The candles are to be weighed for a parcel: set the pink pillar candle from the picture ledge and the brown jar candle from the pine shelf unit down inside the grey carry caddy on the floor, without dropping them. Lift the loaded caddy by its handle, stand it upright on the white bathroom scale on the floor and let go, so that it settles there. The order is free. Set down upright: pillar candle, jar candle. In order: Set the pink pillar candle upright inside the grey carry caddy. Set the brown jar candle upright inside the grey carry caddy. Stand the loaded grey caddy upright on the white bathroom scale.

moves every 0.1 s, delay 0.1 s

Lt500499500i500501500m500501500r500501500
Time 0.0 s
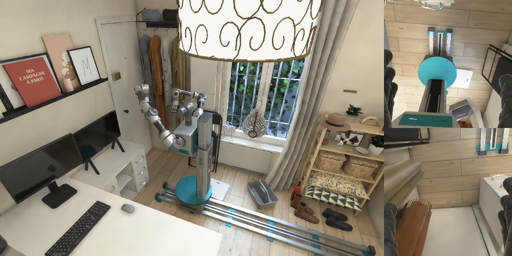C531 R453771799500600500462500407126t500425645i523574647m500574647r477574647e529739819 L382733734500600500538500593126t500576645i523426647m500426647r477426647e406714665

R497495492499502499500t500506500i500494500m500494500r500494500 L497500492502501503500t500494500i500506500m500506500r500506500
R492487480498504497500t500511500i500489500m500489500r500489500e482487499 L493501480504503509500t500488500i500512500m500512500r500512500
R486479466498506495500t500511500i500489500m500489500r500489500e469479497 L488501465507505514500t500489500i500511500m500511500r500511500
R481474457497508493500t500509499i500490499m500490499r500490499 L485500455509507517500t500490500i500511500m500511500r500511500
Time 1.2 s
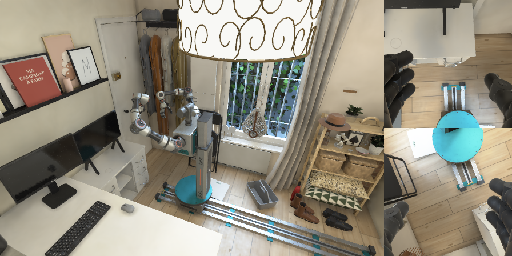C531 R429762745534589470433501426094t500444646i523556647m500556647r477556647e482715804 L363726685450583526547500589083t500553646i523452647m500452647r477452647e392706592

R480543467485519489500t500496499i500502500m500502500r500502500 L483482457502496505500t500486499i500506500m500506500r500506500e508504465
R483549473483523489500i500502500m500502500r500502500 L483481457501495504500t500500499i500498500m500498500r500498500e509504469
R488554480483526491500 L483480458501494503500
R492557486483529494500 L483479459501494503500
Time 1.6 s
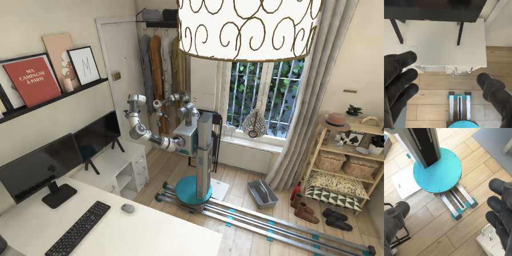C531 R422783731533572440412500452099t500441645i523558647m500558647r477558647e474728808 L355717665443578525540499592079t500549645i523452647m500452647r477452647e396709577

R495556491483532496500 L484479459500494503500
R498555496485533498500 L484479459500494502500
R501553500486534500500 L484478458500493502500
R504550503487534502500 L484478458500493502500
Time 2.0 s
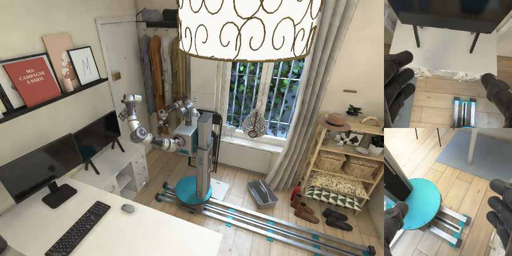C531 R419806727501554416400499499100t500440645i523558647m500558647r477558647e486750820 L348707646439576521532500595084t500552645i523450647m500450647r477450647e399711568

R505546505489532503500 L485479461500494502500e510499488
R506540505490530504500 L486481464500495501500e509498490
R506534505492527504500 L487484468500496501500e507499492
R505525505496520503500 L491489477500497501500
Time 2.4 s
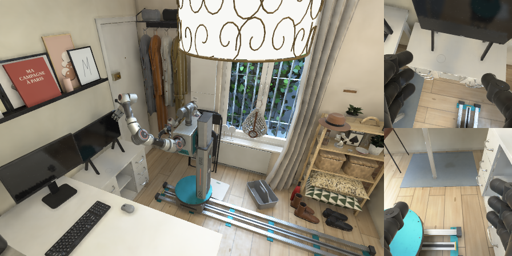C531 R420824729461540417409499542100t500440645i523558647m500558647r477558647e506771824 L341699630436575517525500597084t500552645i523450647m500450647r477450647e403711563

R504516504498514502500 L494493486500498501500
R502512503498511502500 L495495489500498501500
R502511503498509502500 L496495489
R503511503499509502500 L496495489500499501500
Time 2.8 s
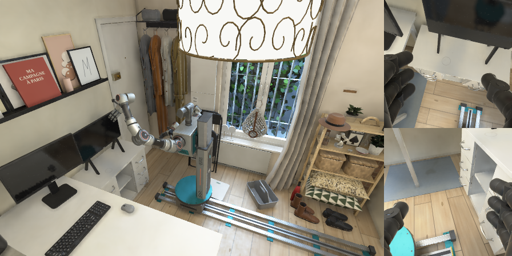C531 R421830730446536424418498557100t500440645i523558647m500558647r477558647e516782823 L339696624435575515523499597084t500552645i523450647m500450647r477450647e404711562

R503511502499509502500 L496495490500499501500
R502510501498509501500 L496495489500499501500
R502510502498509501500 L496495489500498501500
R503511502498510502500 L495495488
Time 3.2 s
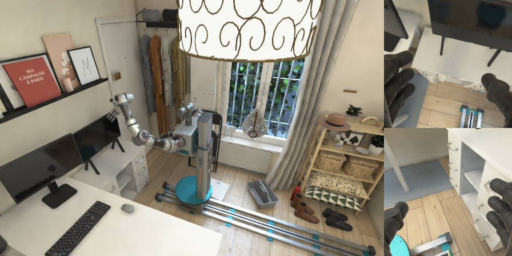C531 R422834731436533431426498567100t500440645i523558647m500558647r477558647e525794820 L337694619434574514521499598084t500552645i523450647m500450647r477450647e405711561

R503511502499510503500 L495494487500499501500
R503511502499511502500 L496494487500499502500
R502512502498511502500 L496495487
R502512502498511502500 L495495487500499501500
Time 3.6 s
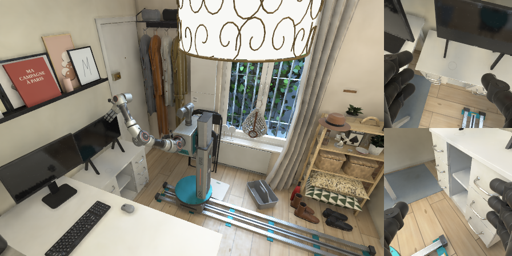C531 R423839732425529441438498578100t500440645i523558647m500558647r477558647e537808811 L335691613432572514520500598084t500552645i523450647m500450647r477450647e406711560

R503511502499511502500 L495494487500499501500
R503516502498515504500 L493492481500499502500
R504524504497522505500 L490490472500499503500
R506528506496526505500 L488488466501499504500
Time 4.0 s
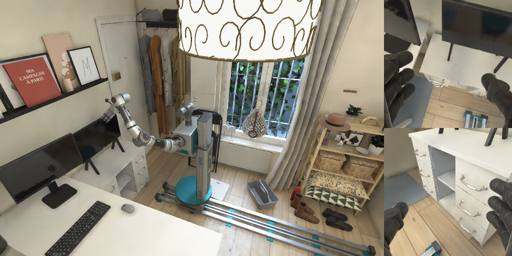C531 R424847735411524460458498591100t500440645i523558647m500558647r477558647e553827788 L332688604430571513519500598084t500552645i523450647m500450647r477450647e407712558

R506526505497525505500 L489488467501499504500
R505522503498521504500 L491491474500500504500
R502513501498512502500 L494496487
R500504500 L498499497
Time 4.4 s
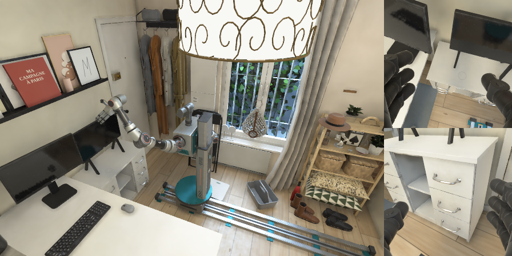C531 R426855737402518487486500599100t500440645i523558647m500558647r477558647e566840749 L328684593427567514519500598084t500552645i523450647m500450647r477450647e408713556

hold
hold
hold
hold
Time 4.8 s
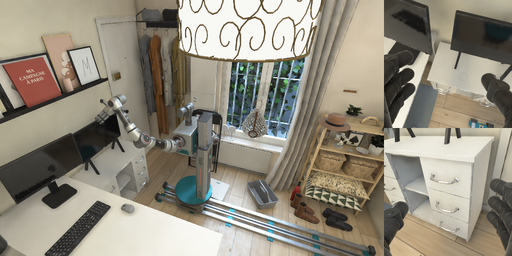C531 R426856737402518487487500599100t500440645i523558647m500558647r477558647e566840748 L328684593427567514518500598084t500552645i523450647m500450647r477450647e408713556

hold
R499499499
hold
R500500500
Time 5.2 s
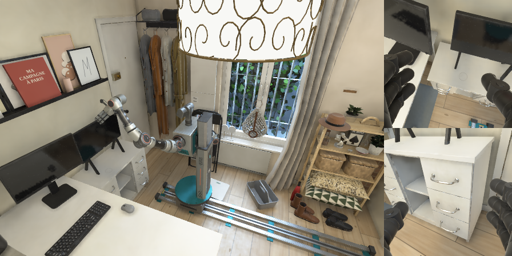C531 R425855737402517487487500599100t500440645i523558647m500558647r477558647e566840748 L328684593427567514518500598084t500552645i523450647m500450647r477450647e408713556

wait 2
R500499500 L500499500
R500496500e500496500 L500496500e502494499
R500492500e500491500 L500492500e502490499
R500488500e500487500 L500487500e501487499
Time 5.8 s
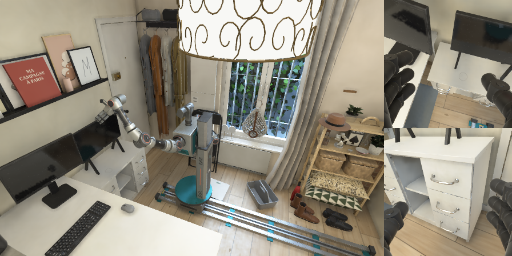C531 R426854737402517487487500599100t500440645i523558647m500558647r477558647e566838748 L328683593427567513518500598084t500552645i523450647m500450647r477450647e408710556

R500484500e500483500 L500484500e500484499
R500480500e500480500 L500480500e500480500
R500477500e500479501 L500477500e500478502
R500474500e500479504 L500474500e500475504
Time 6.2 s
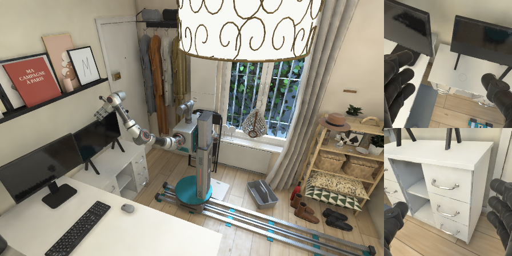C531 R426846737402517487487500599100t500440645i523558647m500558647r477558647e566830749 L328674593427567514518500598084t500552645i523450647m500450647r477450647e408702556

R500476500e500479502 L500476500e500477502
R500478500e500479500 L500479500e500479500
R500479499e500480500 L500480499e500480499
R500480499e500480500 L500480499e500480500
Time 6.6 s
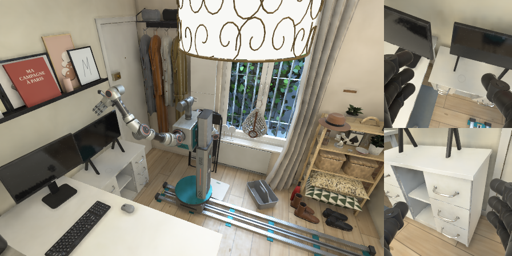C531 R426835737402518487487500599100t500440645i523558647m500558647r477558647e566820749 L328664593427567513518500598084t500552645i523450647m500450647r477450647e408692557

R500481500e500480499 L500481500e500481499
R500481500e500480499 L500480501e500480499
R500479500e500480500 L500479500e500479500
R500480500e500480500 L500480500e500480500
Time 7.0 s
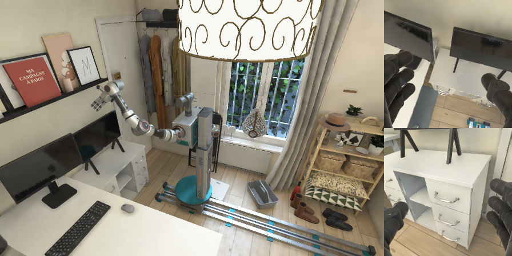C531 R426826737402518487487500599100t500440645i523558647m500558647r477558647e566811749 L328655593427567514518500598084t500552645i523450647m500450647r477450647e408683557

R500480500e500480500 L500480500e500480500
R500480500e500480500 L500480500e500480500
R500481500e500480500 L500481500e500481499
R500480500e500480500 L500480500e500480500
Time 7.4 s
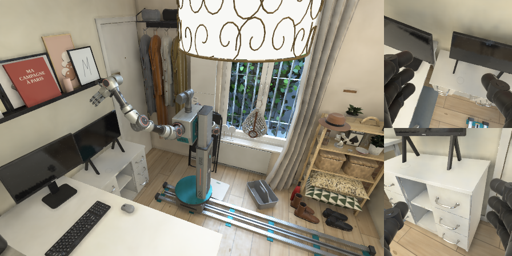C531 R426817737402518487487500599100t500440645i523558647m500558647r477558647e566802749 L328646593427567514518500598084t500552645i523450647m500450647r477450647e408674557

R500480500e500480499 L500480500e500480500
R500479500e500480500 L500479500e500480500
R500480500e500480500 L500481500e500480499
R500481500e500480500 L500481500e500480499
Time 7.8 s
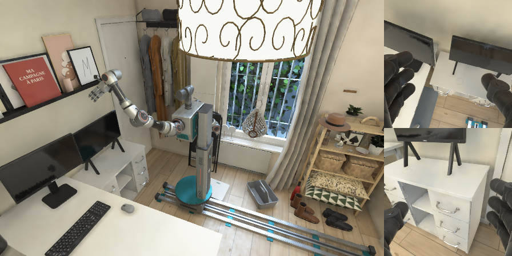C531 R426808737402517487487500599100t500440645i523558647m500558647r477558647e566793749 L328637593427567514518500598084t500552645i523450647m500450647r477450647e408665557

R500480500e500480499 L500480499e500480500
R500480500e500480500 L500480500e500480500
R500481500e500480500 L500481500e500480500
R500480500e500480500 L500480500e500480500
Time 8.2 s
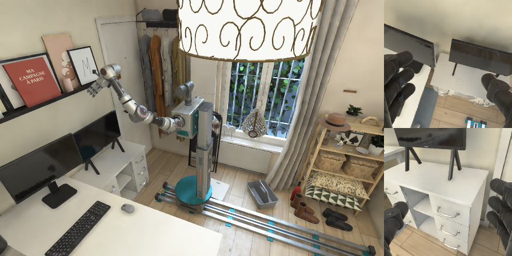C531 R426799737402518487487500599100t500440645i523558647m500558647r477558647e566784749 L328628593427567514518500598084t500552645i523450647m500450647r477450647e408656557

R500480500e500480499 L500480500e500480500
R500480500e500480500 L500480500e500480500
R500480500e500480500 L500480500e500481500
R500480500e500480499 L500480500e500481500
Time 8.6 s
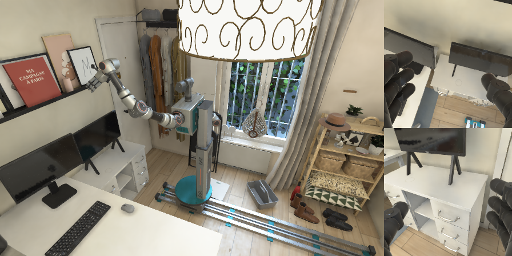C531 R426790737402518487487500599100t500440645i523558647m500558647r477558647e566775749 L328619593427567514518500598084t500552645i523450647m500450647r477450647e408647557

R500482500e500481498 L500482500e500482498
R500486500e500481497 L500486500e500484496
R500490500e500485497 L500490500e500488497
R500494500e500492498 L500494500e500493499
